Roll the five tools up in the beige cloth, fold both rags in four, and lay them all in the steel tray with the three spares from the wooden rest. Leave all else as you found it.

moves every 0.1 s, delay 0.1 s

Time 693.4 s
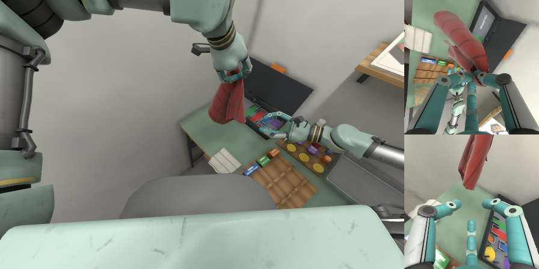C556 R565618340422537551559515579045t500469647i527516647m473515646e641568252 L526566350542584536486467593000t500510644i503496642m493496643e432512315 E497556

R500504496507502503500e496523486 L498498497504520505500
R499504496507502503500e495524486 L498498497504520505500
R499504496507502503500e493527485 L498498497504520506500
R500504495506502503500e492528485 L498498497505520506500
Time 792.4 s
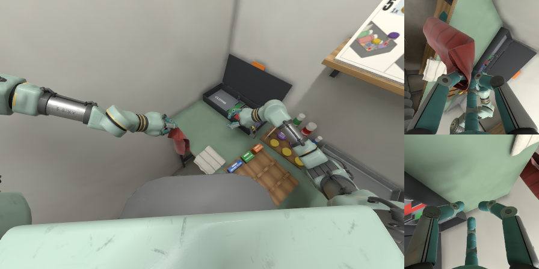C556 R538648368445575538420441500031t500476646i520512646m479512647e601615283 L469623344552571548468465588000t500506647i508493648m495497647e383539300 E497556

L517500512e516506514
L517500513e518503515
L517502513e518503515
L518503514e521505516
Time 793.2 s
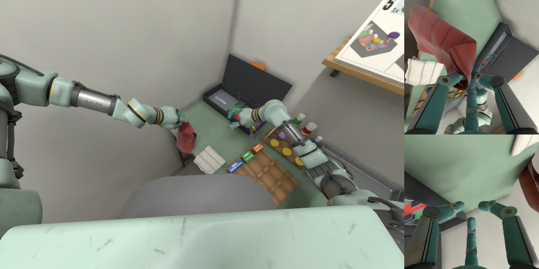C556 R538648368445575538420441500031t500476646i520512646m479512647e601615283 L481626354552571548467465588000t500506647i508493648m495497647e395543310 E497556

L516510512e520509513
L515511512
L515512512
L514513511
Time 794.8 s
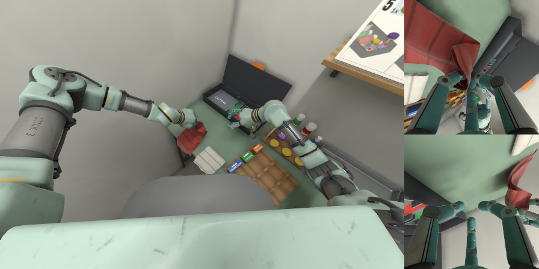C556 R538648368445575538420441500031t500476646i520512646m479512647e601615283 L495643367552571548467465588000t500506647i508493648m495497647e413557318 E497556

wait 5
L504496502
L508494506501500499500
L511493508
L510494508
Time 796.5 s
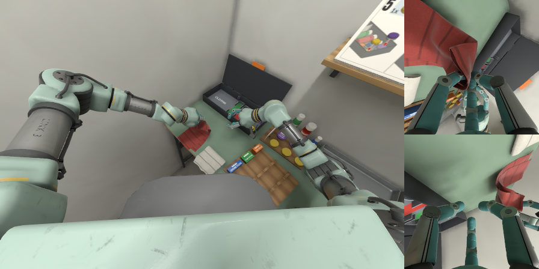C556 R538648368445574538420441500031t500476646i520512646m479512647e601615283 L498644370553569549467464587000t500506647i508493648m495497647e415560319 E497556

hold
hold
hold
hold
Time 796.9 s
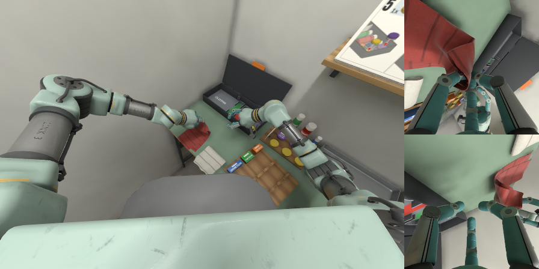C556 R538648368445575538420441500031t500476646i520512646m479512647e601615283 L498645369554568550467463587000t500506647i508493648m495497647e414563318 E497556

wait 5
L500499499e498509498
Le493515495
Le490523492
Le490525491
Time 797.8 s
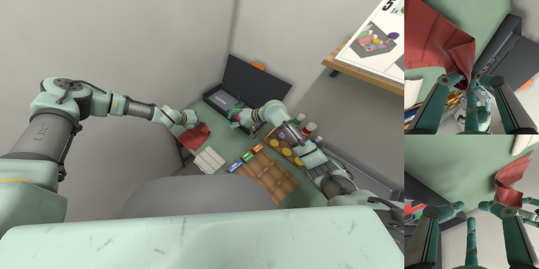C556 R538648368445574538420441500031t500476646i520512646m479512647e601615283 L498646369554568549466464587000t500506647i508493648m495497647e412565318 E497556

Le489527489
Le490528488
Le492528488
hold
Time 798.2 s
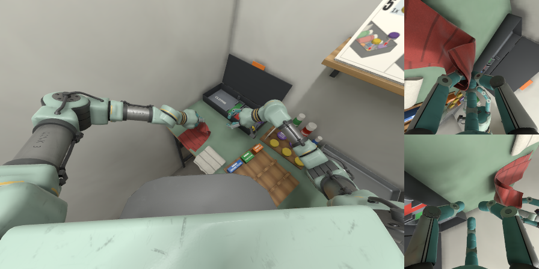C556 R538648368445575538420441500031t500476646i520512646m479512647e601615283 L498645369554568549467463587000t500506647i508493648m495497647e408575313 E497556

hold
hold
hold
hold
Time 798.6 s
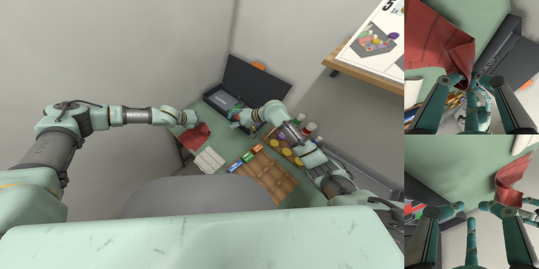C556 R538648368445575538420441500031t500476646i520512646m479512647e601615283 L498646369554568549467463587000t500506647i508493648m495497647e407578312 E497556

L497488496498500502500
L494478493496500504500
L491470491495500506500
L489469489494500507500
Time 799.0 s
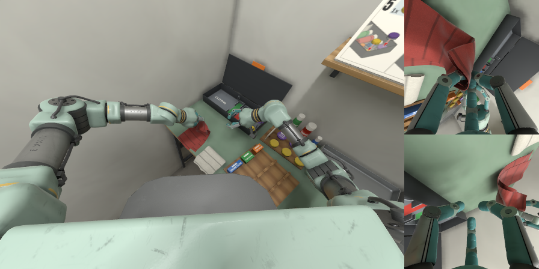C556 R538648368445575538420441500031t500476646i520512646m479512647e601615283 L496641368551572547468465588000t500506647i508493648m495497647e406571313 E497556

L489469489494500507500
L488470489493500507500
L488472489493500507500
L488473488493500507500e500462503
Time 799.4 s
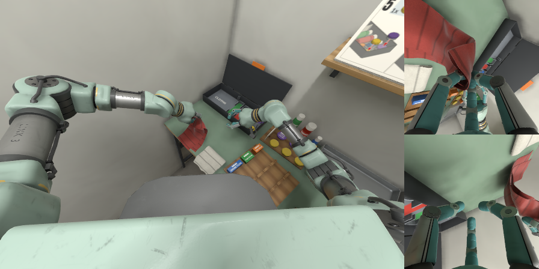C556 R538648368445574538420441500031t500476646i520512646m479512647e601615283 L493632365546578543470468590000t500506647i508493648m495497647e405561315 E497556

L488474487493500507500
L487474487493500508500
L486475487492500508500
L486475487492500508500
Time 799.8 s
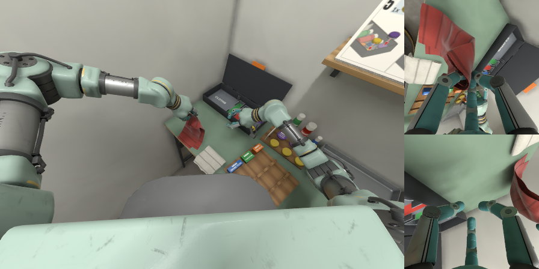C556 R538648368445575538420441500031t500476646i520512646m479512647e601615283 L488624361539584537472473592000t500506647i508493648m495497647e405548315 E497556

L485477485492500508500
L484478485492500509500
L483481484492500509500
L483483484492500509500
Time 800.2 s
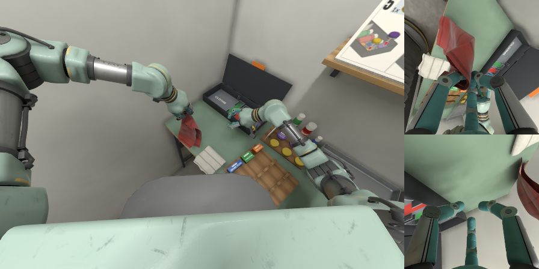C556 R538648368445575538420441500031t500476646i520512646m479512647e601615283 L483616356530591528474480594000t500506647i508493648m495498647e406534314 E497556

L482486483493501508500
L481488483493500507500
L480490482494500506500
L479490481494500506500
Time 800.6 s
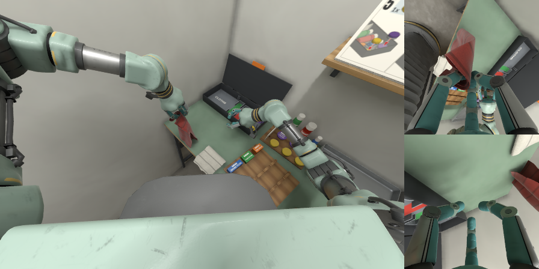C556 R538648368445575538420441500031t500476646i520512646m479512647e601615283 L477613351523595521476484596000t500506647i508493648m495498647e405529313 E497556

L478492480494500506500
L478493481495500506500
L484496486496500504500
hold
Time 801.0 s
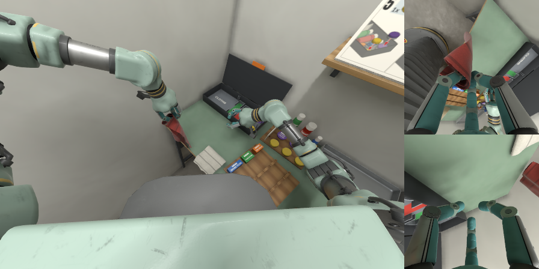C556 R538648368445575538420441500031t500476646i520512646m479512647e601615283 L470611345517597515477489597000t500506647i508493648m495498647e402524310 E497556

hold
R500499499 L499499498
hold
hold
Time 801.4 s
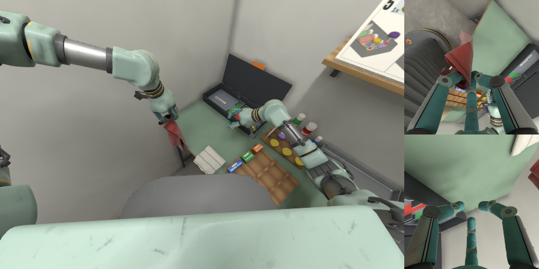C556 R538648368445575538420441500031t500476646i520512646m479512647e601615283 L469611344516598514477490597000t500506647i508493648m495498647e401524309 E497556

hold
hold
hold
hold
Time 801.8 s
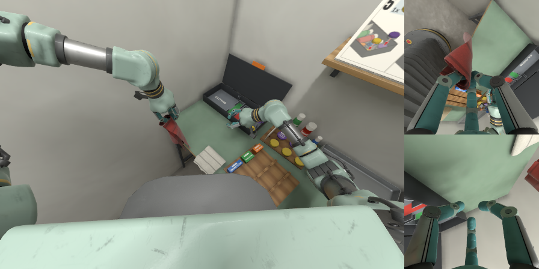C556 R538648368445575538420441500031t500476646i520512646m479512647e601615283 L469611344516598514477490597000t500506647i508493648m495498647e401524309 E497556

hold
hold
hold
hold
